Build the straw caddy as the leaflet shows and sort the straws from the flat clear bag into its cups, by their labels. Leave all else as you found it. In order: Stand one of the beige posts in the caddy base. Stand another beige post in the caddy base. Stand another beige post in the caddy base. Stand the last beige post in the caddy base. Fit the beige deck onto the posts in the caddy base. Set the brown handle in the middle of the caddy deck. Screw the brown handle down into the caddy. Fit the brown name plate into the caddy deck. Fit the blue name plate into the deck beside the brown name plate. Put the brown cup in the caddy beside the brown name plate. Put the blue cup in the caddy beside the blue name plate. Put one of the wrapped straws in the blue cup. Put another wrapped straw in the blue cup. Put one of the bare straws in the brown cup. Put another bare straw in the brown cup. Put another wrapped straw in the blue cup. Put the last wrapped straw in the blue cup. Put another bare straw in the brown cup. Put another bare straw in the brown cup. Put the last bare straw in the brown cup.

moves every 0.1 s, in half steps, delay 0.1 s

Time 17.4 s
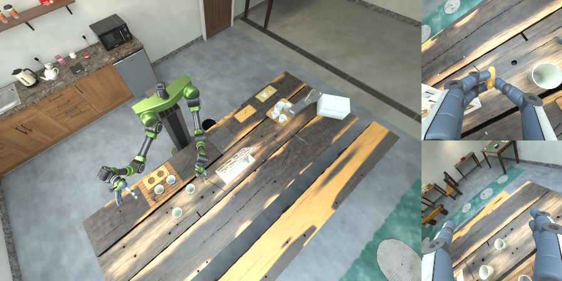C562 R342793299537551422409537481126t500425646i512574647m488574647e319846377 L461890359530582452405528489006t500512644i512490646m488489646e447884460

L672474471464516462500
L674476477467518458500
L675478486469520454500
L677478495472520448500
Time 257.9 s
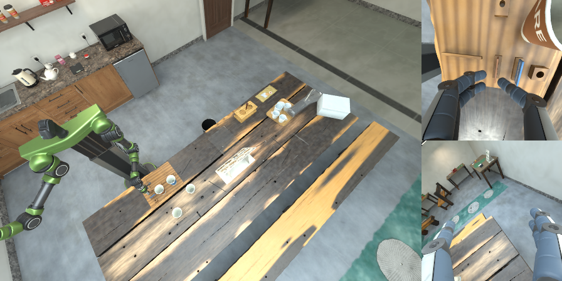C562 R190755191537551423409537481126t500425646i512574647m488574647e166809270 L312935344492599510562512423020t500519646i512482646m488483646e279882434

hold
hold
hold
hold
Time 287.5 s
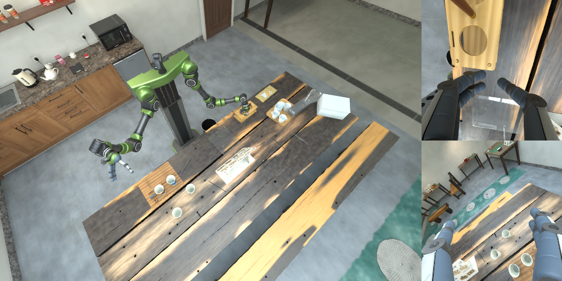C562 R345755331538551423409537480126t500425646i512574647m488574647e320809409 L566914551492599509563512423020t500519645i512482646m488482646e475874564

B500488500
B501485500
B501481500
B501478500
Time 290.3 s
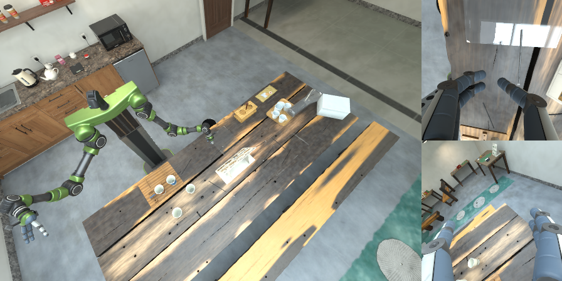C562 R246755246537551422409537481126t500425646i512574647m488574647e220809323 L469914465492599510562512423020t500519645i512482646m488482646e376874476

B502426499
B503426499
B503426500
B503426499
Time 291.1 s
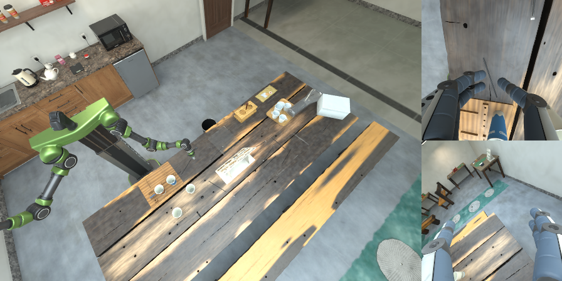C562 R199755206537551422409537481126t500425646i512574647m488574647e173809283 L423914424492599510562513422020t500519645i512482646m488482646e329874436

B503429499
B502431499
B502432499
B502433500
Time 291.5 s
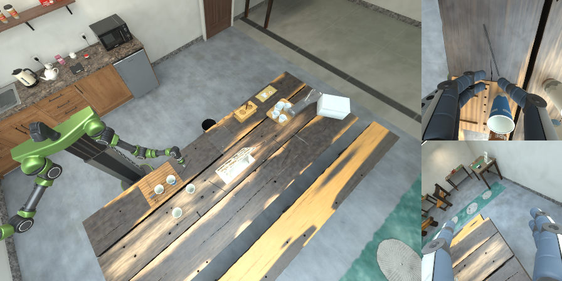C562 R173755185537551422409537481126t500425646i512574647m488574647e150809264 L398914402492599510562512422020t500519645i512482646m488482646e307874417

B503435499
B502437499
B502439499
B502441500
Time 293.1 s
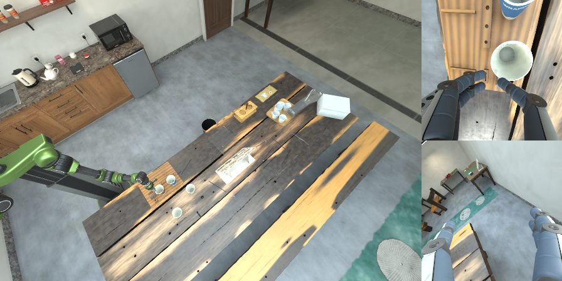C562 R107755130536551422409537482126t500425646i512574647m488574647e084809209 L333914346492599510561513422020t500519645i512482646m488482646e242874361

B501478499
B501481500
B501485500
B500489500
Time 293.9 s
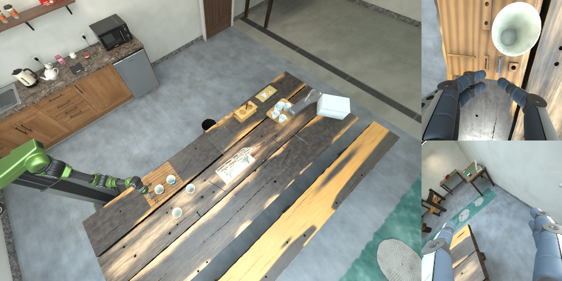C562 R097755121536551422409537482126t500425646i512574647m488574647e074809200 L323914337492599510561512422020t500519645i512482646m488482646e232874352

hold
L499518498
L496538491
L493572483
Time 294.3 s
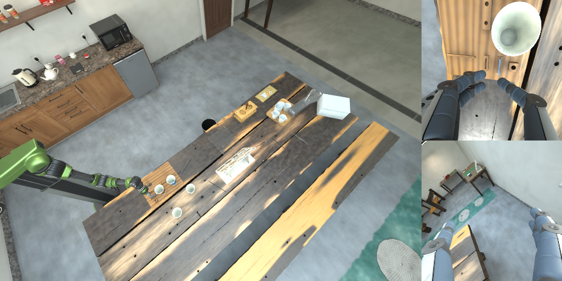C562 R097755122536551422409537482126t500425646i512574647m488574647e074809200 L323914337492599510561512422020t500519645i512482646m488482646e232874352

L491598477498498501500
L492610479500498500500
L493602483
L495578494500498497500
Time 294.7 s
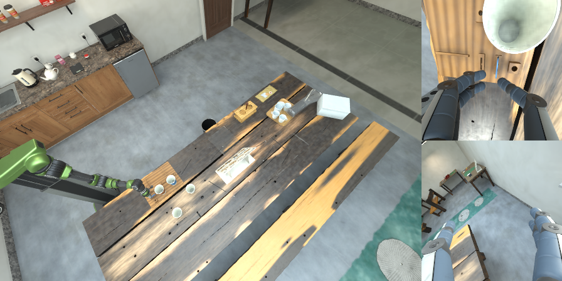C562 R097755121536551422409537482126t500425646i512574647m488574647e074809200 L322928334491599509562513422020t500519645i512482646m488482646e230875351

L496550498
L498526501
hold
L500502503500500500500
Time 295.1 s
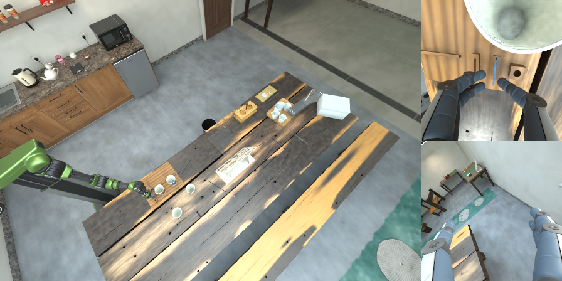C562 R097755121536551422409537482126t500425646i512574647m488574647e074809200 L321938333492599510562513423020t500519645i512482646m488482646e229875351

hold
hold
L501500502
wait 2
L500516500
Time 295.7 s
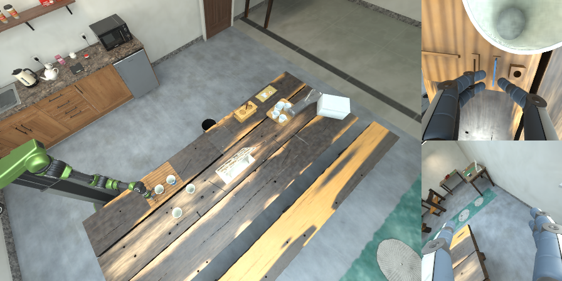C562 R097755121536551422409537482126t500425646i512574647m488574647e074809200 L321939333492599510562513423020t500519645i512482646m488482646e229875351

L501534502
L501552502500498500500
L501558502
L501550502
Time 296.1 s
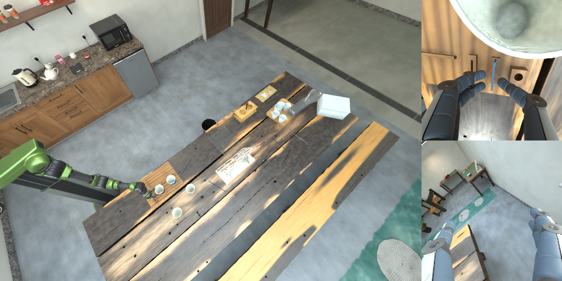C562 R097755121536551422409537482126t500425646i512574647m488574647e074809200 L321943332492599510563513423020t500519645i512482646m488482646e230875351

L500536503499500498500
hold
hold
L498502501
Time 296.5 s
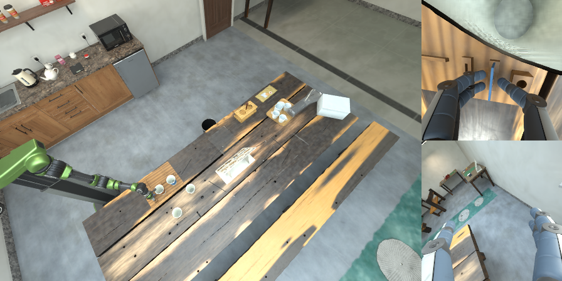C562 R097755121536551422409537482126t500425646i512574647m488574647e074809200 L321950332492599510563512423020t500519645i512482646m488482646e231874351

Lt500496500i500503500m500503500
Li500504500m500504500
Lt500496500i500504500m500504500
Lt500495500i500504500m500504500
Li500504500m500504500
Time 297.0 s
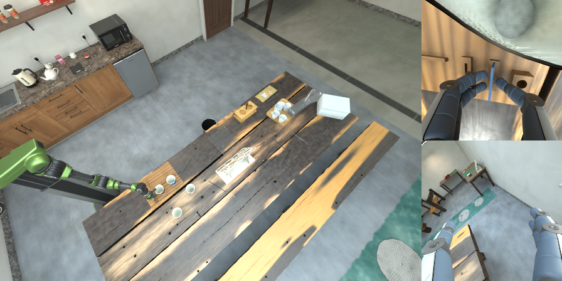C562 R097755121536551422409537482126t500425646i512574647m488574647e074809200 L321950332492599509563512423013t500515645i512485646m488485646e231874351

Lt500495500i500504500m500504500
Lt500495500i500504500m500504500
Lt500495500i500504500m500504500
Lt500498500i500505500m500505500
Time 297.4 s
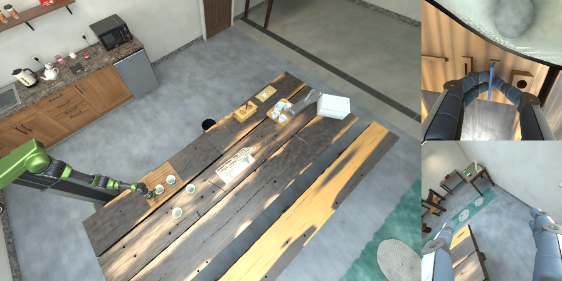C562 R097755121536551422409537482126t500425646i512574647m488574647e074809200 L321950332492599509563512423004t500510645i512489646m488489646e231874351

Lt500496498i500503499m500503499
Lt500487493i500509495m500509495
Lt500479488i500515492m500515492
Lt500478486i500517491m500517491
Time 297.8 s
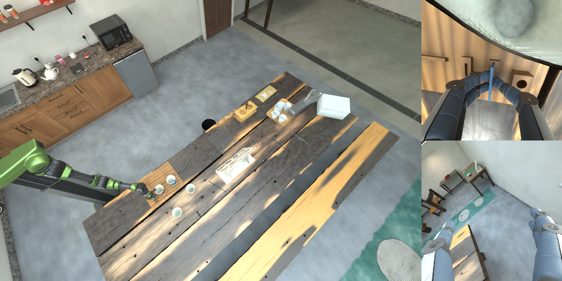C562 R097755121536551422409537482126t500425646i512574647m488574647e074809200 L321950332492599509563512423000t500509646i512491647m488491647e231874351

Lt500479488
hold
hold
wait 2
L500484503
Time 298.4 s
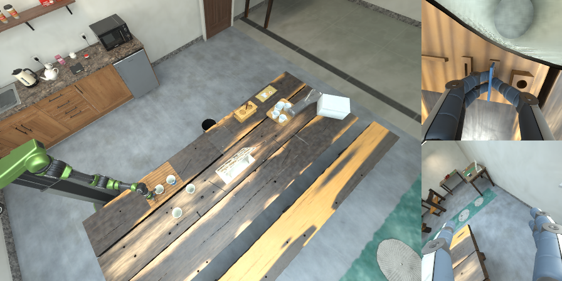C562 R097755121536551422409537482126t500425646i512574647m488574647e074809200 L321950332492599509563512423000t500506644i512491646m488492646e231874351

L500466503
L497432512499498506500
L495402524498496511500
L494384549500494517500
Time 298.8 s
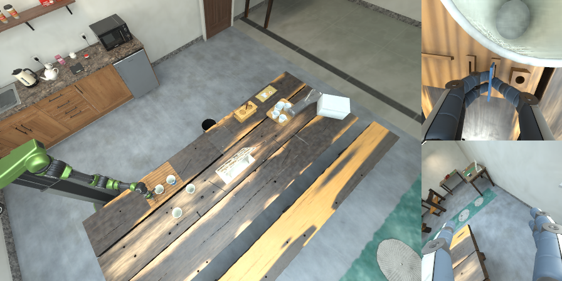C562 R097755121536551422409537482126t500425646i512574647m488574647e074809200 L321946333492599509563512423000t500506644i512491646m488492646e230875351

L497380574501494519500
L513382592
L534388597503498508500
L559396588502502496500
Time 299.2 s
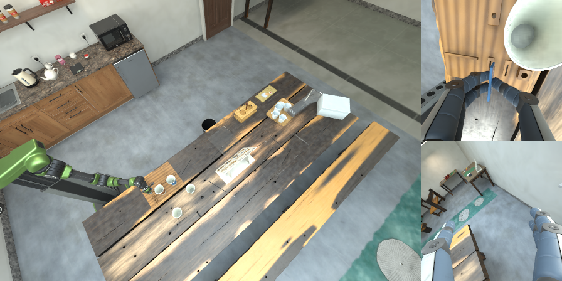C562 R097755121536551422409537482126t500425646i512574647m488574647e074809200 L321925344483598509564518425000t500506644i512491646m488492646e232873354

L574410574502506489500
L573430556499508486500
L557452537498508487500
L535474521499506491500
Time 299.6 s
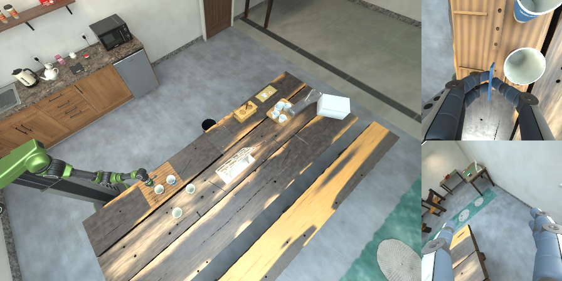C562 R097755122536551422409537482126t500425646i512574647m488574647e074809200 L331912354488599510563516424000t500506644i512491646m488492646e242868358

hold
hold
hold
hold
hold
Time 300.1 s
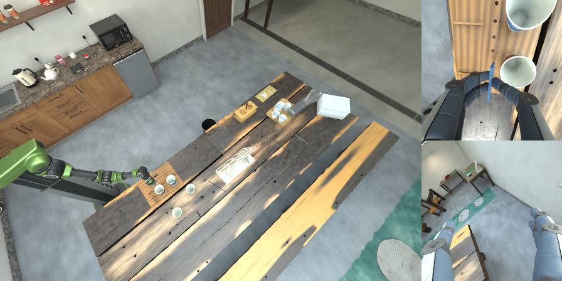C562 R097755122536551422409537482126t500425646i512574647m488574647e074809200 L336909357492599510562513422000t500506644i512491646m488492646e245866359

B500503500
B499507500
Lt500481489m500518491 B498512500
B498516500
B498520500
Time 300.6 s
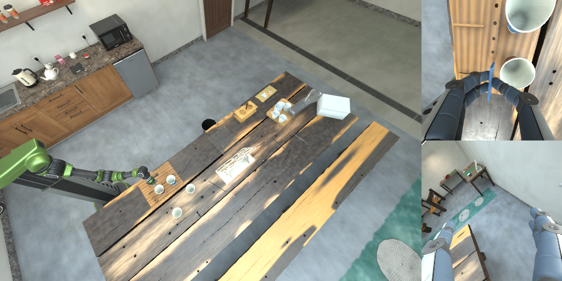C562 R098756123536551422409537482126t500425646i512574647m488574647e076809202 L337909358492599510562513422000t500506644i512492646m488492646e247866361

B497524500
B497528501
B496531501
B496534500
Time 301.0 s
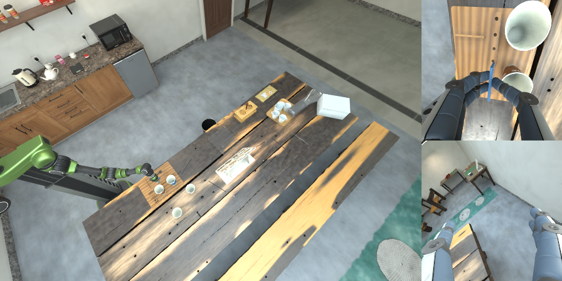C562 R106755130536551422409537482126t500425646i512574647m488574647e083809209 L344909365492599510562513422000t500507644i512492646m488492646e253866368

L500500503 B495538500
B495542501
B495546501
B495549500
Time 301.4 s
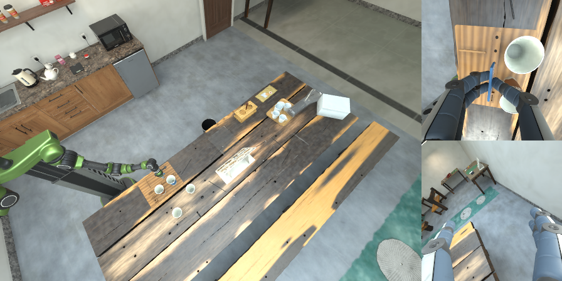C562 R115756139536551422409537482126t500425646i512574647m488574647e094809220 L353909374492599510562513423000t500507644i512492646m488492646e264866379

B494552500
B493555501
B493558501
B493560501
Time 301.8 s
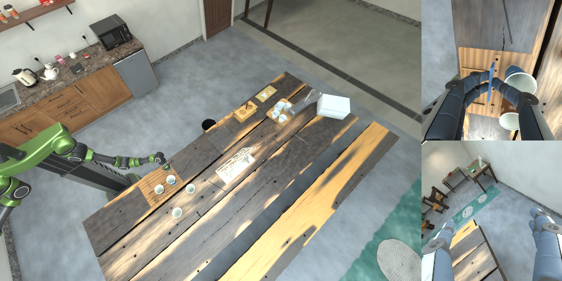C562 R132755156536551422409537482126t500425646i512574647m488574647e109809235 L370909392492599510562513423000t500507644i512492646m488492646e279866394

B492563501
B492565501
B492568501
B492570501
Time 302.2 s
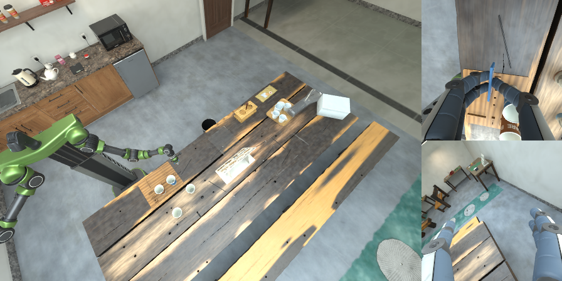C562 R151755174537551422409537481126t500425646i512574647m488574647e128809253 L388909411492599510562513423000t500507644i512492646m488492646e297866413

B491572501
B491573500
B491574501
B491576501
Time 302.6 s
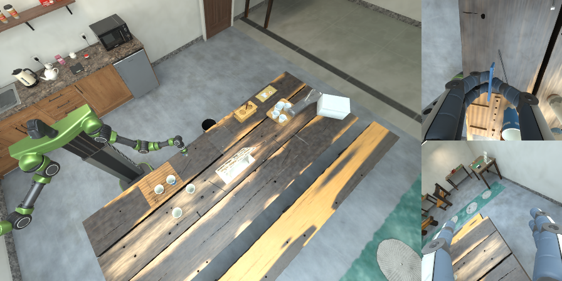C562 R173755195537551422409537481126t500425646i512574647m488574647e149809274 L409909432492599510562513423000t500507644i512492646m488492646e318866434

B491577501
B491578501
B491578501
Lt500481490i500518491 B491579501
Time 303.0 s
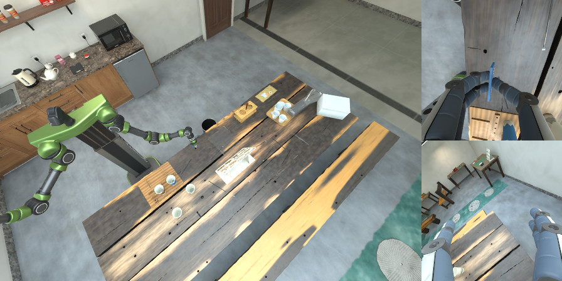C562 R195755218537551422409537481126t500425646i512574647m488574647e172809297 L431909456492599510563513423000t500507644i512492646m488492646e341866457

B491579501
B490579501
B490579501
B490578501
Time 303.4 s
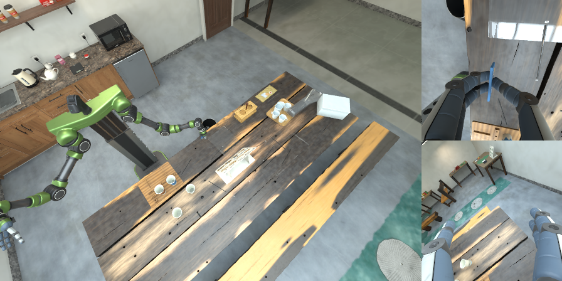C562 R216755238537551423409537481126t500425646i512574647m488574647e195809320 L452909477492599510563513423000t500507644i512492646m488492646e363866481

B491577501
B491577501
B491576501
B491575501
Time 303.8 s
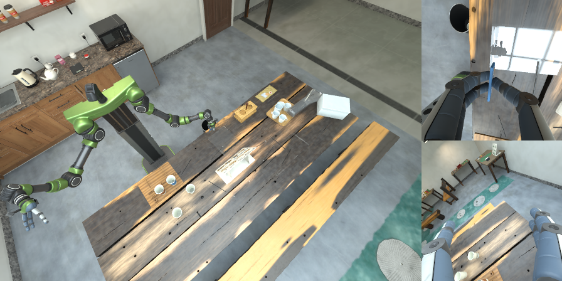C562 R242755265537551423409537480126t500425646i512574647m488574647e218809343 L477909504492599510563513423000t500507644i512492646m488492646e386866504

B491573501
B492572501
B492570500
L498498501 B492568500
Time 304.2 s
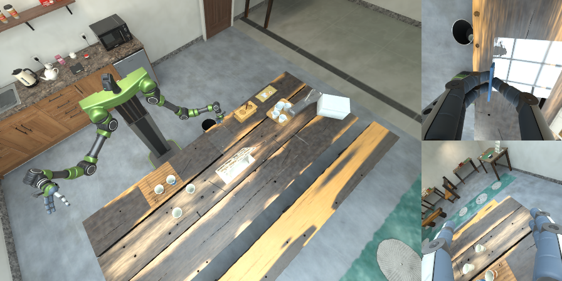C562 R262755284538551423409537480126t500425646i512574647m488574647e240809365 L496909524492599510563513424000t500507644i512492646m488492646e407866527

B492565501
B492563501
B493560501
B493558501
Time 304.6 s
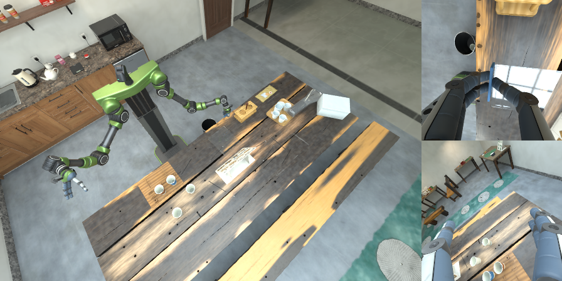C562 R282755304538551423409537480126t500425646i512574647m488574647e259809385 L515909544491599509563513424000t500507644i512492646m488492646e426866547

Lm500519490 B494555501
B494552500
B494549500
B494546501
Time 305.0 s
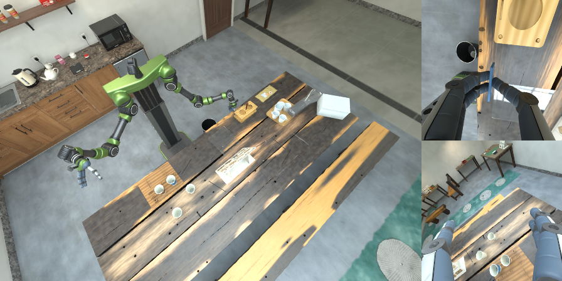C562 R300755323538551423409537480126t500425646i512574647m488574647e275809401 L534909564491599509564513424000t500507644i512492646m488492646e442866564

B495542501
B496538500
B496535500
B496531500
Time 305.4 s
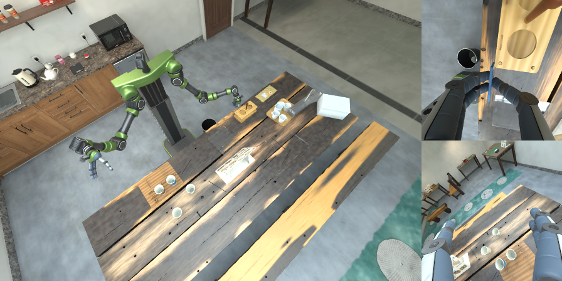C562 R313755336538551423409537480126t500425646i512574647m488574647e288809414 L546909577491599509564513424000t500507644i512492646m488492646e455866577

B496527501
B497524501
B498520500
B498516500
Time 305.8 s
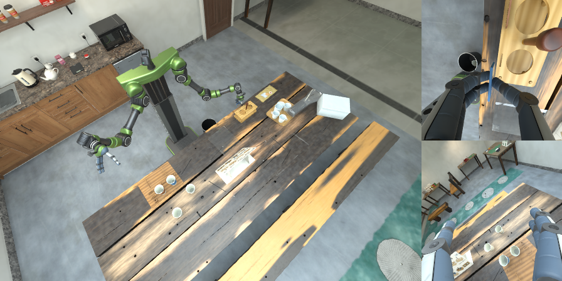C562 R322755345538551423409537480126t500425646i512574647m488574647e296809423 L554909586491599509564513424000t500507644i512492646m488492646e463866586

B499511500
B499508500
hold
hold
